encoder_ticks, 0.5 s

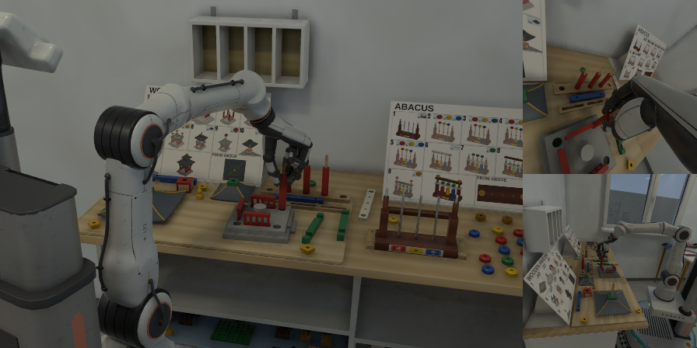R joints -3 -2 99 -38 61 23, 628 -21 132, -1 1 -100, 88 -47 -1, 9, tips 21 52 176, 34 84 178, 9 81 177, -15 61 79, -31 59 72. Torso joints 185. Base. Camera -636 -694 751, 79 46 -39, 51 -86 1
2019,2031,3174,1611,2742,2311,9,21,52,176,34,84,178,9,81,177,-15,61,79,-31,59,72,185,0,0,2048

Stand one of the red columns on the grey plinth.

2019,2031,3185,1611,2730,2320,0,23,64,173,32,76,175,9,76,175,-14,61,79,-31,59,72,185,0,0,2048
